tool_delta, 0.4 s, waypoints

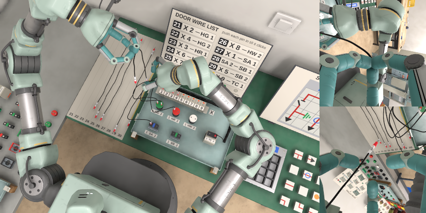R -29 864 341, -54 81 23, 2 29 -96, 43, tips 0 -30 133, 25 15 133, -26 15 132. L -64 627 323, 78 53 -34, 61 -77 19, 0, tips 0 5 133, 6 -6 134, -9 -6 131. Base. Camera 1196, 0 96 27, 100 0 0

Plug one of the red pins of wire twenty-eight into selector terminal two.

R509494533499501499491t500505500i496498500m504498501 L500500500500500500501t500495496i494505495m502501499 B500501500
